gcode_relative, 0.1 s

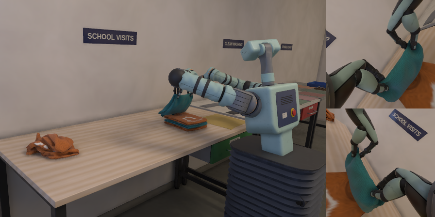R 626 -23 1004, 24 12 -96, 86 43 27, 2, tips 19 28 105, 16 44 106, 3 40 105. L 623 96 1004, 26 -6 -96, -94 23 -27, 3, tips 10 -26 106, 17 -42 105, 4 -43 107. Base. Camera -560 1365 1336, 70 -68 -24, -69 -72 5

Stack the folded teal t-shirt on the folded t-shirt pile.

T1 G91 G1 X-6.9 Y-0.2 Z-6.4 A0.2 B-0.5 C-0.1 S0.0
T2 G91 G1 X-7.4 Y0.1 Z-6.6 A0.1 B-0.7 C0.0 S0.0
